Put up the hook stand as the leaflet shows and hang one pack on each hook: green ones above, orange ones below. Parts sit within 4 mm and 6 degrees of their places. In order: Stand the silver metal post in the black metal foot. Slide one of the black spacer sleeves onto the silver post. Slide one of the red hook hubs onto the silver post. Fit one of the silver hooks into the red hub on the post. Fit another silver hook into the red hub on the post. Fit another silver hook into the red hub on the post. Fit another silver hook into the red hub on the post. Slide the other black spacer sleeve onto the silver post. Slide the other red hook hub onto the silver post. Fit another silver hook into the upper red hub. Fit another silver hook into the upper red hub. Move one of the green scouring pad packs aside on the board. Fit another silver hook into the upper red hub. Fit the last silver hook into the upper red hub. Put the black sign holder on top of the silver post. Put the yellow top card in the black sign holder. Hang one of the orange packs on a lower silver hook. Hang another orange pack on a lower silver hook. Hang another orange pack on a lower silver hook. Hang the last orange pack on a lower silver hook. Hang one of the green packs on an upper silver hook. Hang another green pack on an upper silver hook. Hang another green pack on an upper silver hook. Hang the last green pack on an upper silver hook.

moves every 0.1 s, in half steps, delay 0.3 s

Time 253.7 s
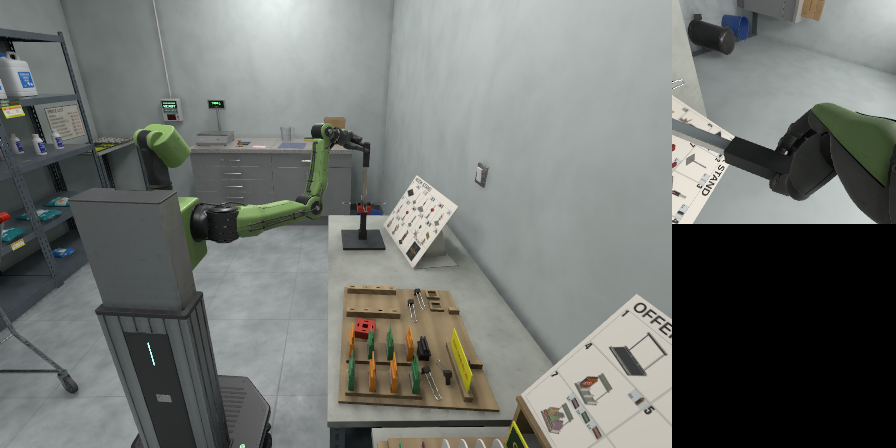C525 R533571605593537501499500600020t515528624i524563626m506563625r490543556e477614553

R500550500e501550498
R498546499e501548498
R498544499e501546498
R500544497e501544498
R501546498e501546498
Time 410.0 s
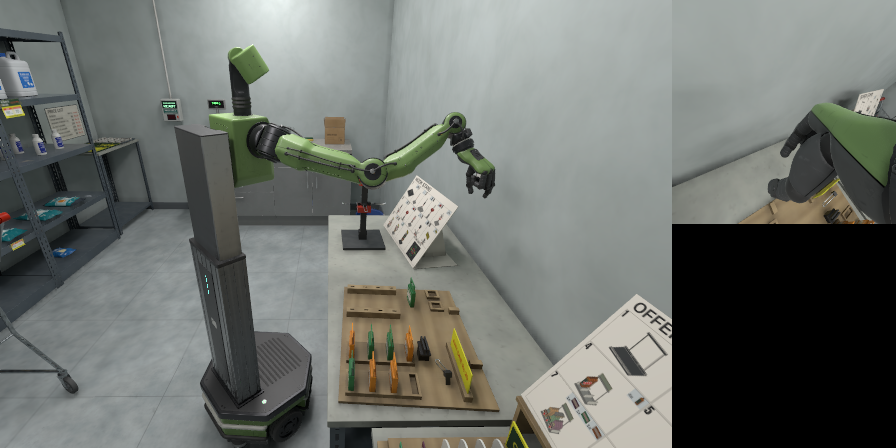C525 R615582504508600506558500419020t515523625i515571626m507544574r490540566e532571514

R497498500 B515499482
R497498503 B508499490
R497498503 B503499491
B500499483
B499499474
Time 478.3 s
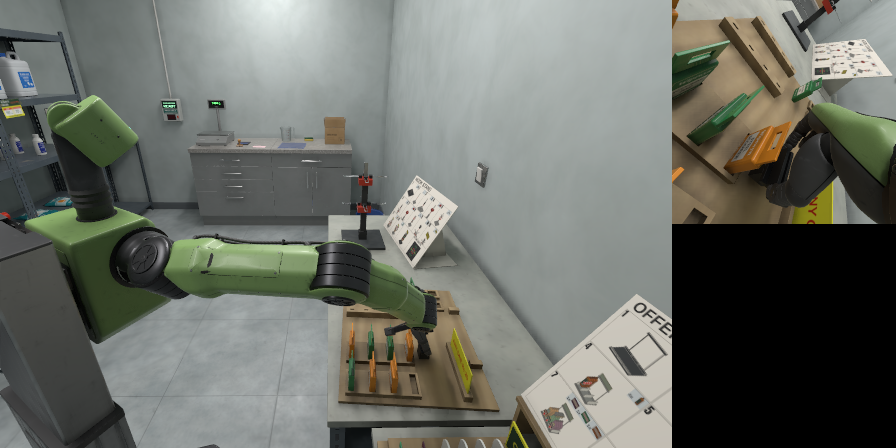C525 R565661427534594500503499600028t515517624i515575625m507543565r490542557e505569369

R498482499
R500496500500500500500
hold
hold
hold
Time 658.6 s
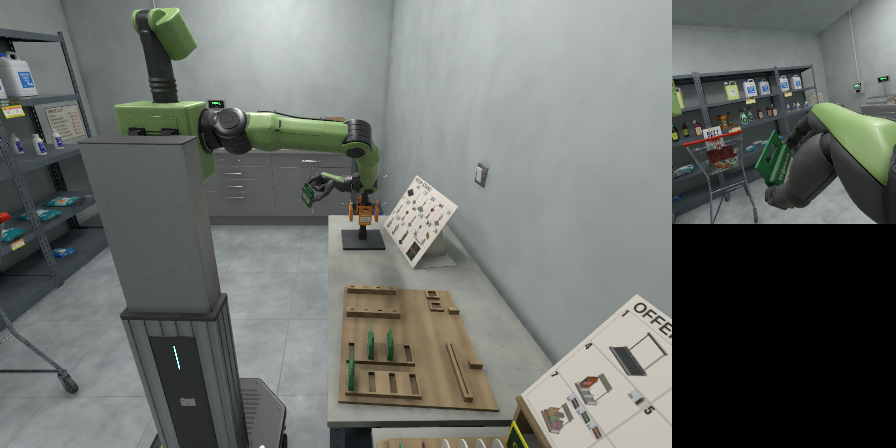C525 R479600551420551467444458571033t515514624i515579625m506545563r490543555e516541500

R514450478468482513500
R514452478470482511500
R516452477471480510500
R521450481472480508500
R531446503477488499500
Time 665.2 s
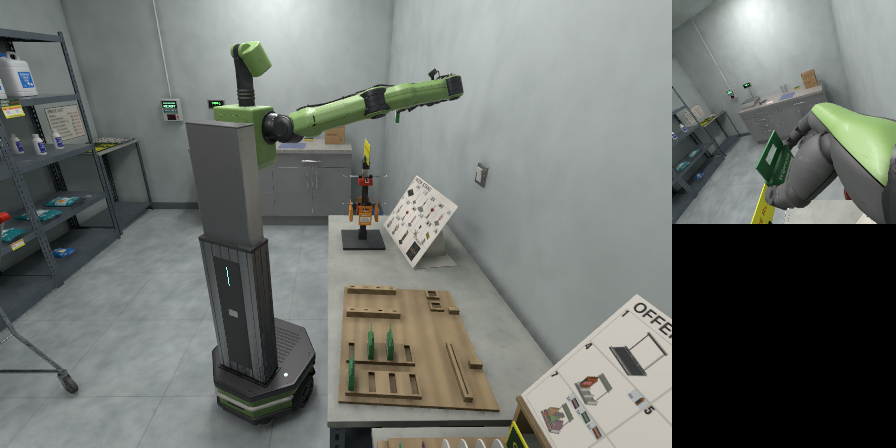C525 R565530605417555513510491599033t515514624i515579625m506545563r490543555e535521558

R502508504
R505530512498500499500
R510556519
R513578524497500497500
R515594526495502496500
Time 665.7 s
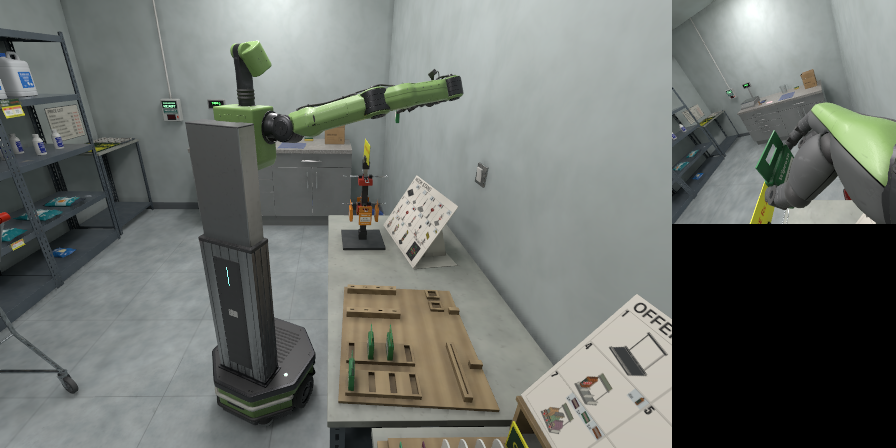C525 R565532606418555513510491599033t515514624i515579625m506545563r490543555e536521558

R512598520494502498500
R507598514495502496500
R505598509494502495500
R503600503492502494500
R503600497492500494500
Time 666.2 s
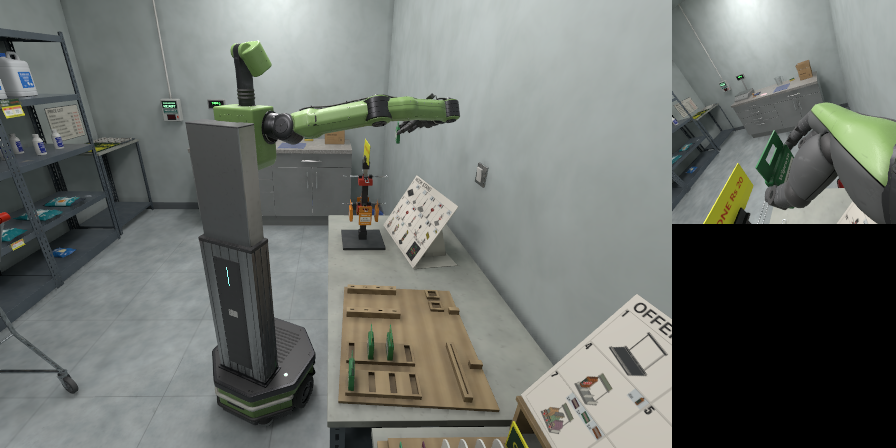C525 R568555611418557512510495599033t515514624i515579625m506545563r490543555e538528560

R499600492492500494500
R495598488494500495500
R491598482494500495500
R489596475492500494500
R489586473492500494500
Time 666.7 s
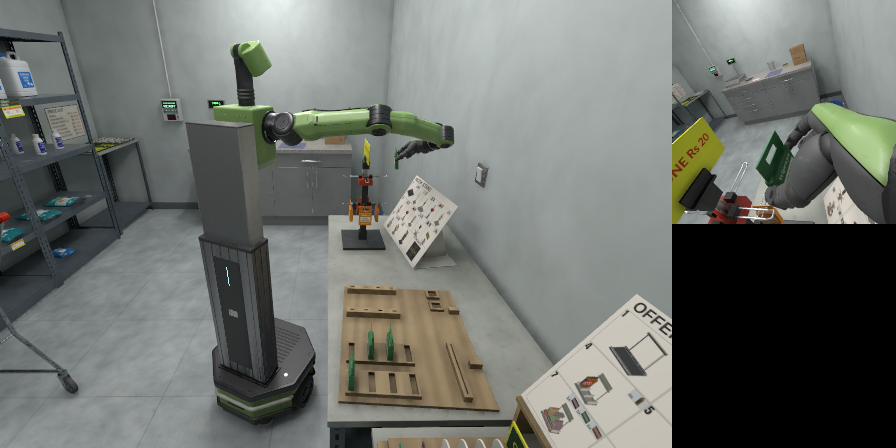C525 R569582611421561508511501599033t515514624i515579625m506545563r490543555e540536561

R491566477494500495500
R494542485495500496500
R497518495
hold
hold
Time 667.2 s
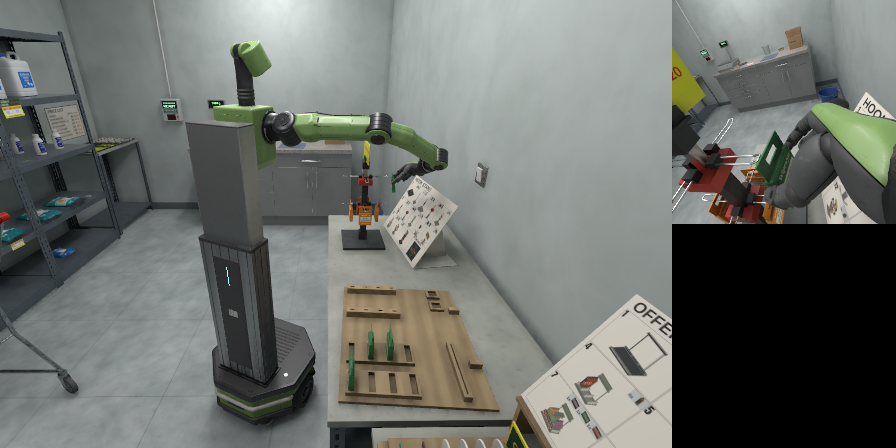C525 R566605604424565505511506599033t515514624i515579625m506545563r490543555e540542559

R500498500
hold
R497498500502500501500
R489496504506500505500
R482496506506500508500
R479496503505498509500
R477498502504494508500
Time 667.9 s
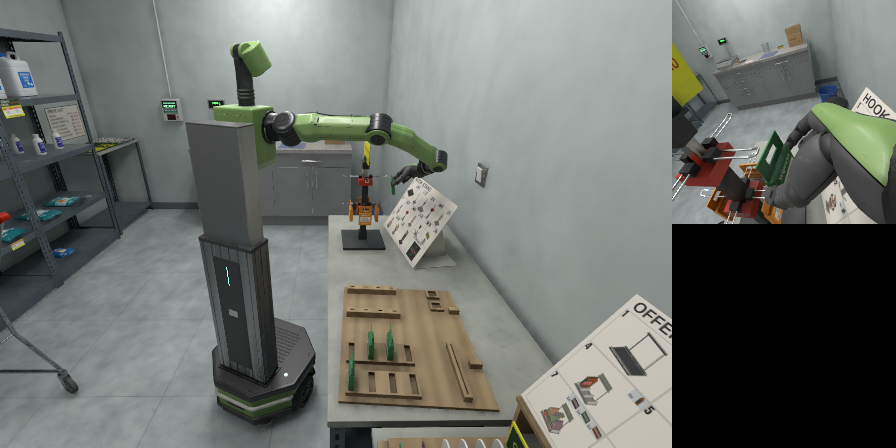C525 R565606604424565504511506599033t515514624i515579625m506545563r490543555e540543559

R477504502502494507500
R476506504502494507500
R476504501502494507500
R477502499502494507500
R477502499502494507500
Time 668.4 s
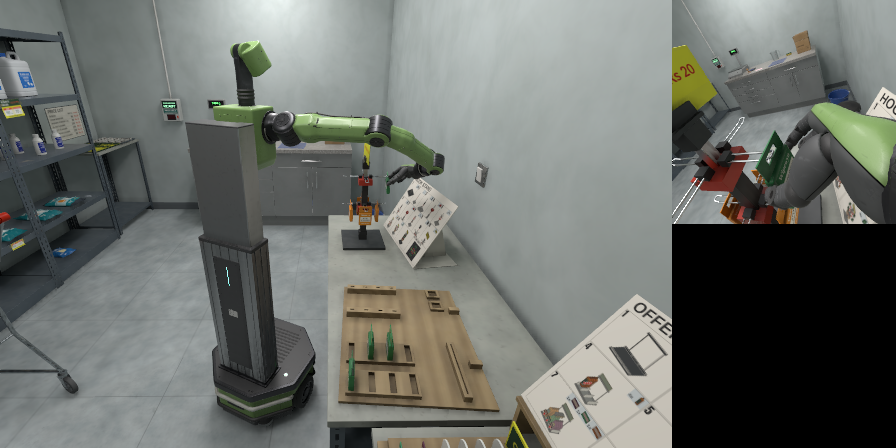C525 R560605605419559505507502600033t515514624i515579625m506545563r490543555e539544557

R476502501502494507500
R477504502503494505500
R480504502502494504500
R489502501
R496500502500498500500
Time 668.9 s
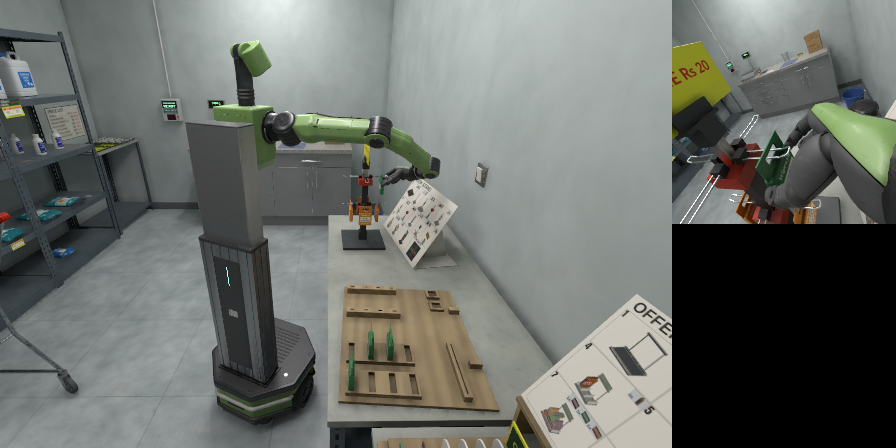C525 R554606605415553501502501600033t515514624i515579625m506545563r490543555e539545556

hold
R500500500
Rt500511499i501489499
Rt500502500i500498500
Rt500499500i500501500
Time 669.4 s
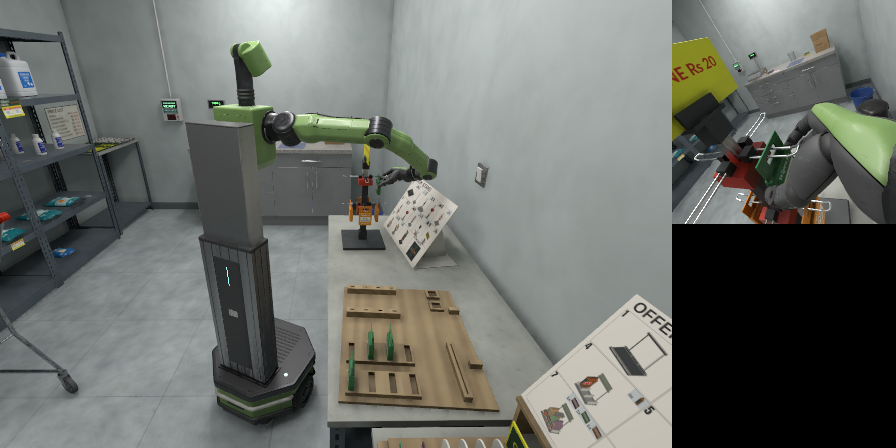C525 R551607605415552499498500600034t515514624i515580625m506545563r490543555e539545556

Rt500498500i500502500
Rt500497500i500503500
Rt500494500i500506500m500499502r500499502
Rt500492500i500507500m500499506r500499505
Rt500494500m500498507r500497506
Rm500499507r500498506
Rm500500506r500499505
Rr500500504
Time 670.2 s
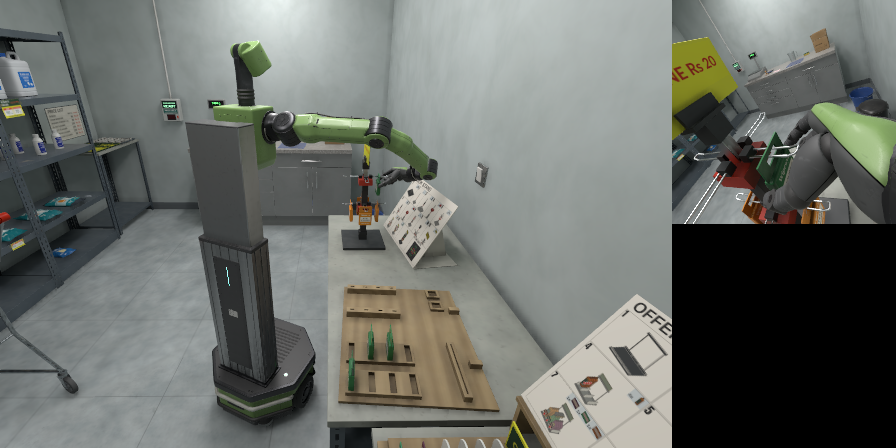C525 R551607605415552499499500600043t515507625i515587626m506544565r490542557e539545556

hold
R503498500
R510492501500502497500m500500501r500500501
R520486501498504496500
R528480500498504493500
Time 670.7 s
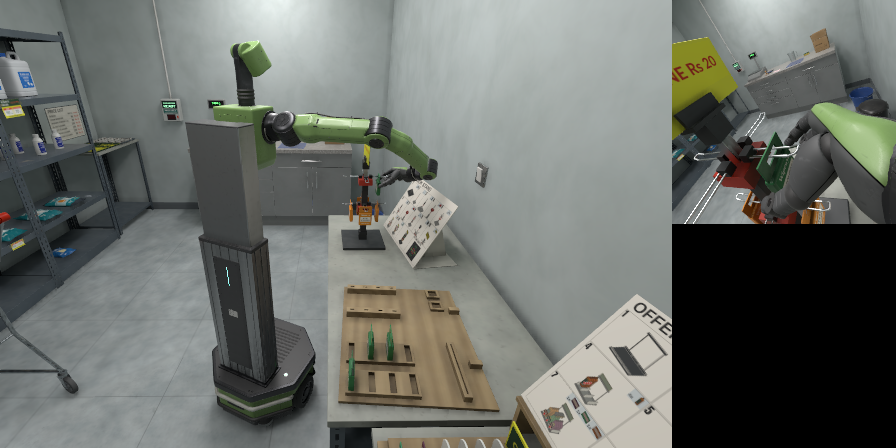C525 R551607605415552499499500600047t515504625i515589625m506543574r490540565e539545556

R533474501499506492500
R537472502498506490500
R534474500498506490500
R526480501498506493500
R516488500498504496500
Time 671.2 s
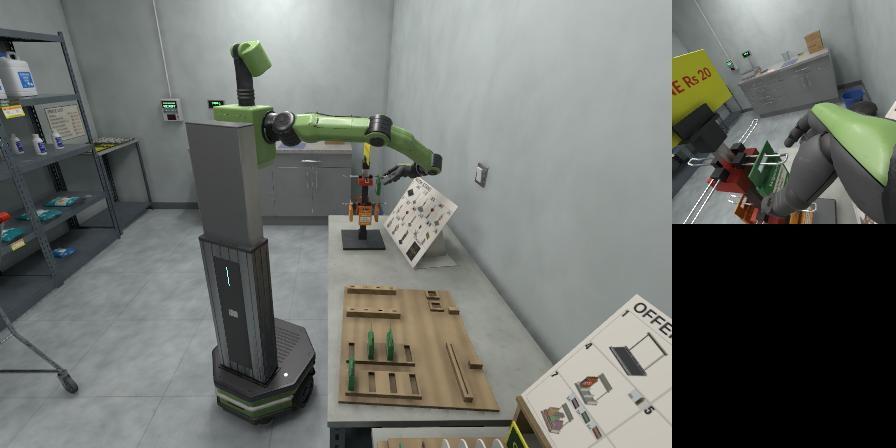C525 R557603605417556501502501600047t515504625i515589625m506543574r490540566e540544557

R507494501
hold
R500500500
hold
R505502494501502498500t500506500i500494500
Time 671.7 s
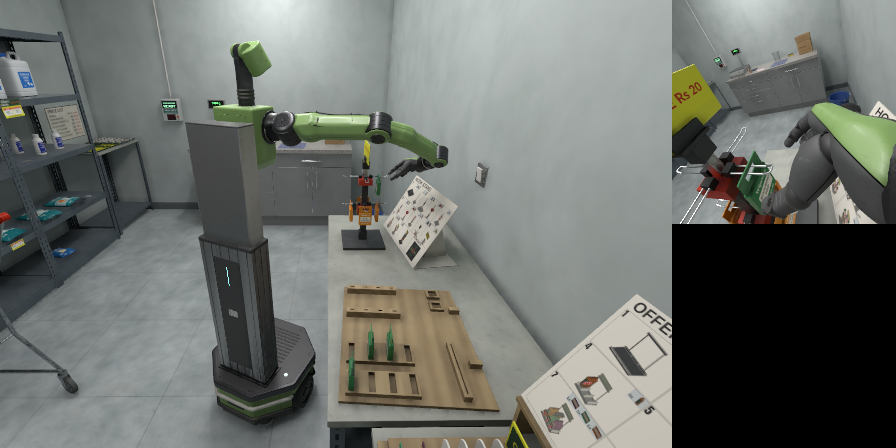C525 R564598605420560504506502600047t515504625i515589625m506543574r490540566e540542559

R521508481502506491500t500511500i500489500
R540514465500510484500t500511500i500489500
R552520450498512477500t500510500i500489500
R557522441498512472500t500509500i500488500
R558520437496512471500t500509500i500488500
R557518433496512471500t500509500i500494500
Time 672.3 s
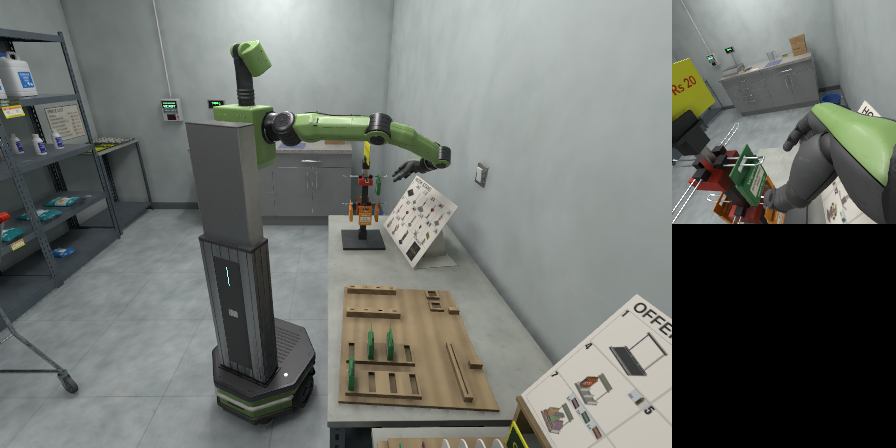C525 R568600601425565507511501599034t515513625i515580626m506543574r490540566e540543558

R551516430493512471500t500500499i500497499
R549512429492510472500t501506499i501491498m500500499r500500499
R546506426490510471500t500504500i500498500m500501500r499500500
R539504428491508474500t501506499i501495499m500500499r500500499
R528500445493504481500t500499501i500503501m500500501r500500501
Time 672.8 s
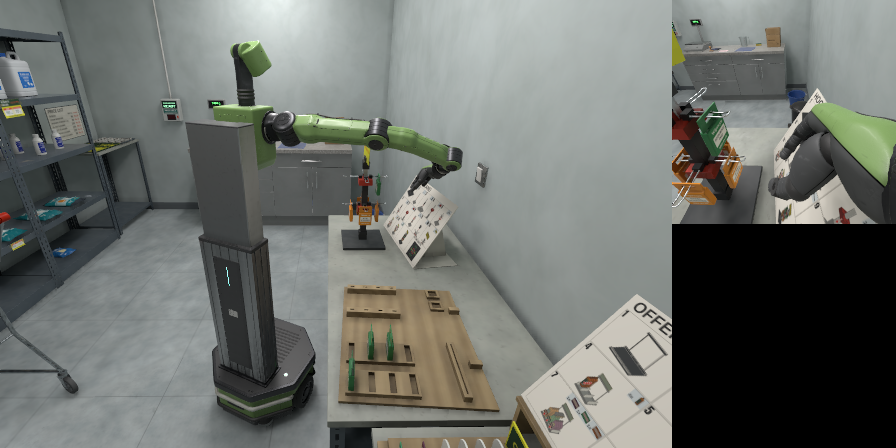C525 R584606584445583512523500597016t515525625i515567625m506543574r490540566e539547555

R517498464495502488500t500500501
R507498485497502495500t500500501i499503501
R503500497t500501500
hold
hold
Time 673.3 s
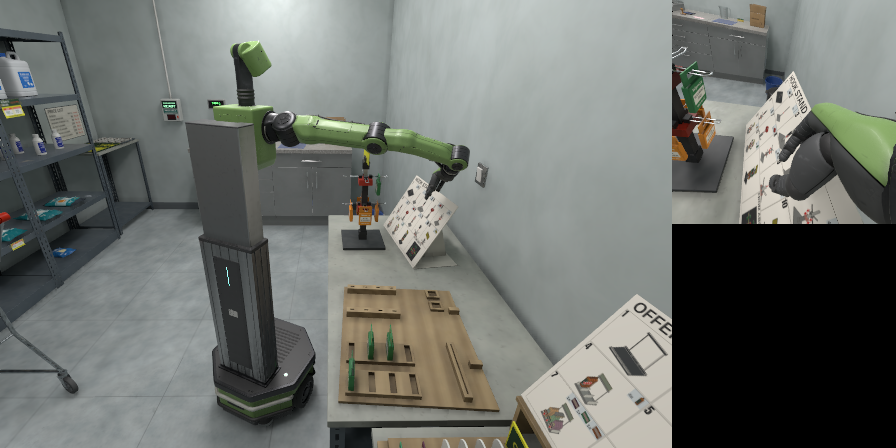C525 R594607567464593509529501596012t515527625i516564625m506543574r490540566e538550552

hold
hold
hold
R499498502
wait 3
B495500494
R500500500 B486500481
R498498493 B474501464
B463502449
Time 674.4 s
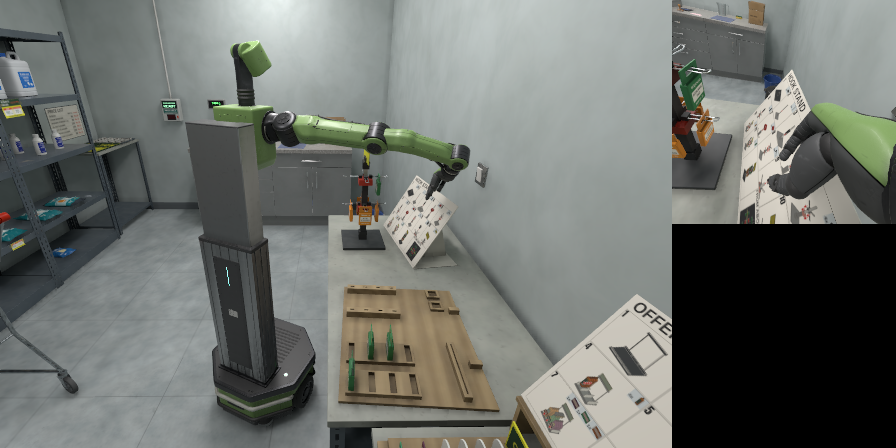C525 R595607567465593509529502596011t515528625i515565626m506543575r490540566e538550552

R494498485 B455502439
R493498489 B451503435
B449503431
B451503433
B456502441
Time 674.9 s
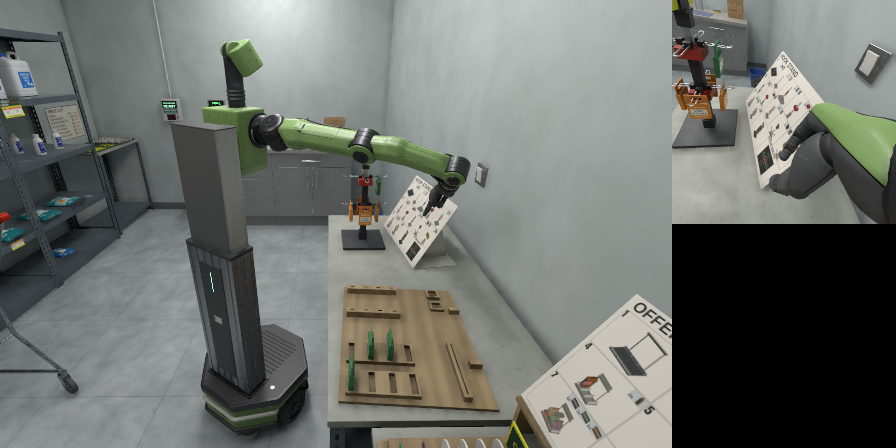C525 R581607519467593515545502589011t515528625i515565626m506543575r490540566e525550521

B463502451
B473501463
R505500509 B485501479
hold
R510500513
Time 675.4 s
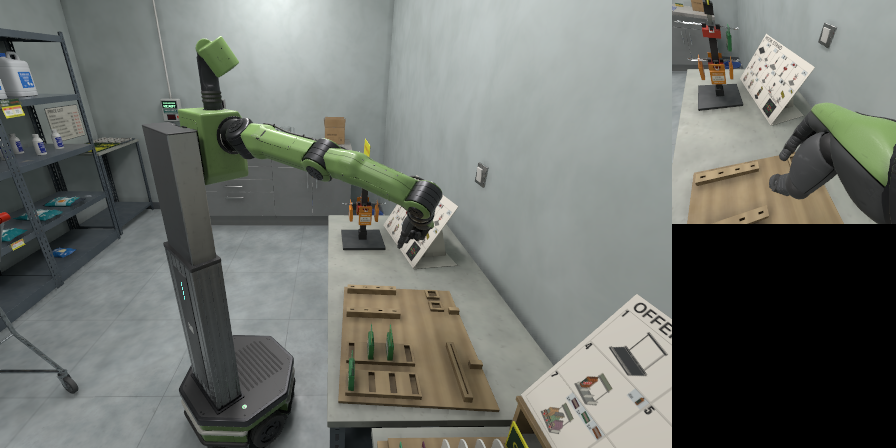C525 R548607460472593523565501576011t515528625i515565626m506543575r490540566e491550470

hold
hold
hold
hold
R500500500
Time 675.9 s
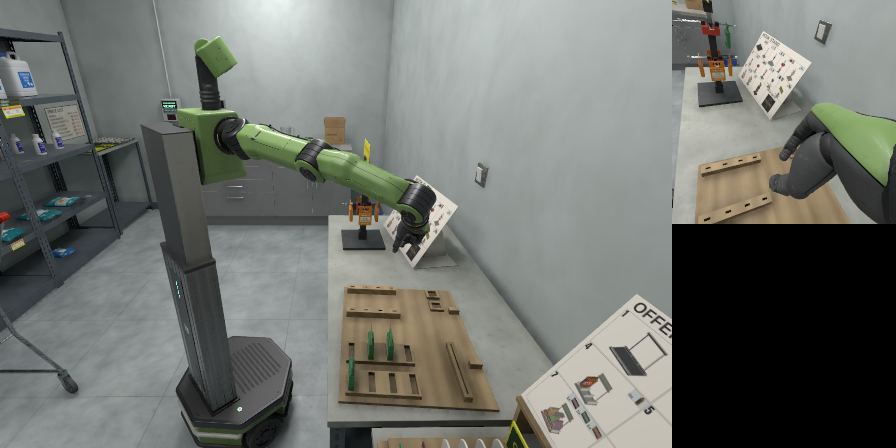C525 R548607460471593522565502576011t515528625i515565626m506543575r490540566e490550469

hold
hold
hold
R500512487498508499500
R502524476496518499500
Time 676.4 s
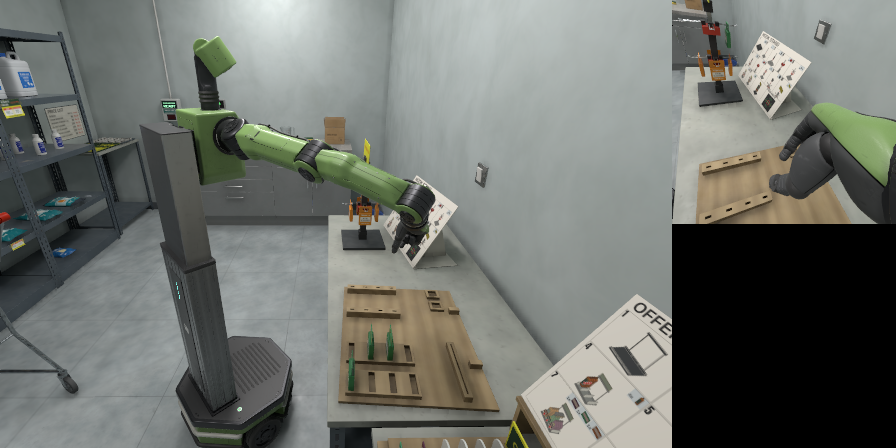C525 R548607459471593522566502575011t515528625i515565626m506543575r490540566e490550468

R503536466496524499500
R502544457494530498500
R500548453493532499500
R499546452493532499500
R497544451493532496500
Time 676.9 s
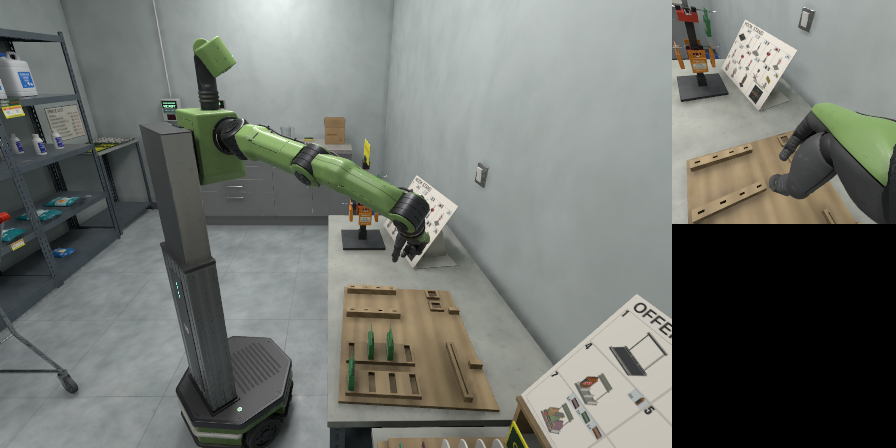C525 R548613453475594524576503565011t515528625i515565626m506543575r490540566e488552466

R496546449493534496500
R494546448493534499500
R490544447493532499500
R487542444491532498500
R484540442491532498500
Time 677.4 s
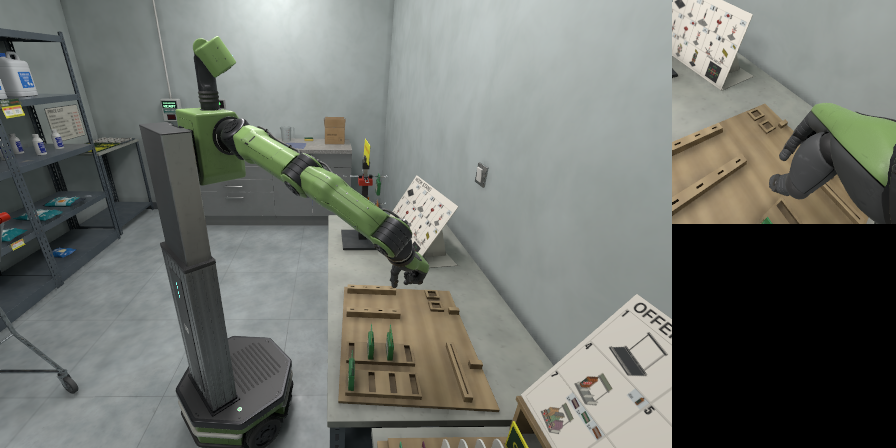C525 R547625440484596524592505539011t515528625i515565626m506543575r490540566e482557462

R481540442493532496500
R480538446493532496500
R483530457494526498500
R488520471496516499500
R496512486497508500500
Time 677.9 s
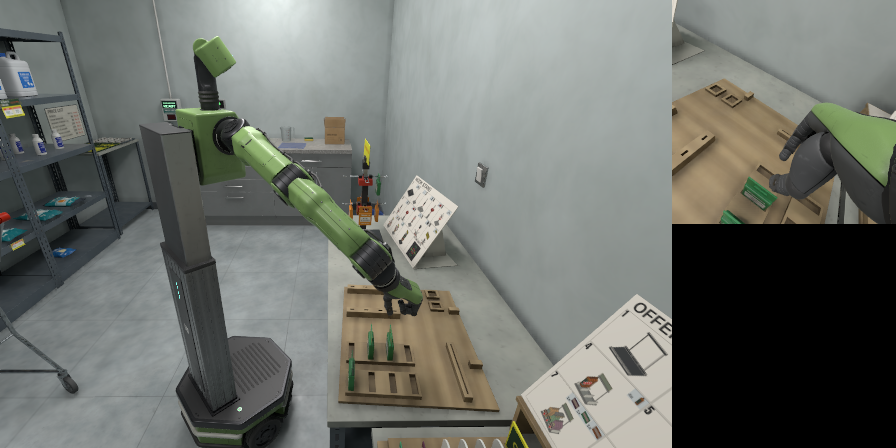C525 R543637424493597522599505509011t515528625i515565626m506543575r490540566e476563458

R501504496
hold
hold
hold
hold
